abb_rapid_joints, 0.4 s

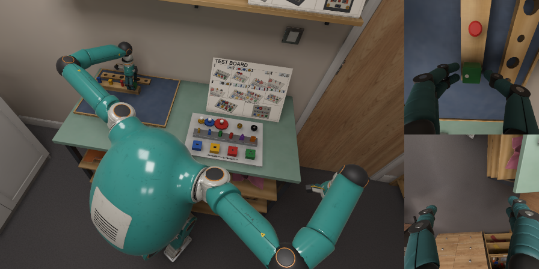R joints 104 141 -69 109 115 -99 -30, 272 -555 1013, 0 0 -100, 89 46 0, 126, tips 0 -75 146, 12 74 147, -12 74 147. L joints 109 118 -94 102 -75 77 35, 397 543 867, 1 0 -100, 88 48 0, 44, tips 0 31 145, 12 -30 147, -12 -30 147. Torso joints 372. Base. Camera -239 -380 1824, 50 33 -80, 60 -79 5
T_ROB_R: MoveAbsJ [104.4,140.6,-69.5,108.8,115.3,-98.7,-29.9], vmax, fine, tool0;
T_ROB_R: g_MoveTo 126.1;
T_ROB_R: Set_thumb [0.0,-74.9,145.6];
T_ROB_R: Set_index [11.5,73.7,146.7];
T_ROB_R: Set_middle [-11.5,73.7,146.7];
T_ROB_L: MoveAbsJ [109.4,118.1,-93.6,102.2,-75.3,77.0,34.7], vmax, fine, tool0;
T_ROB_L: g_MoveTo 43.7;
T_ROB_L: Set_thumb [0.0,30.9,145.2];
T_ROB_L: Set_index [11.5,-29.9,146.6];
T_ROB_L: Set_middle [-11.5,-29.9,146.5];
Set_torso [372.1];
Set_base [0.0,0.0,0.0];

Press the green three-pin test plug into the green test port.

T_ROB_R: Set_index [11.5,73.6,146.8];
T_ROB_R: Set_middle [-11.5,73.6,146.8];
T_ROB_L: MoveAbsJ [109.3,118.1,-93.7,102.3,-75.3,76.8,34.7], vmax, fine, tool0;
T_ROB_L: g_MoveTo 34.5;
T_ROB_L: Set_thumb [0.0,25.9,145.2];
T_ROB_L: Set_index [11.5,-24.9,146.6];
T_ROB_L: Set_middle [-11.5,-24.9,146.5];
Set_base [0.0,-0.1,0.0];
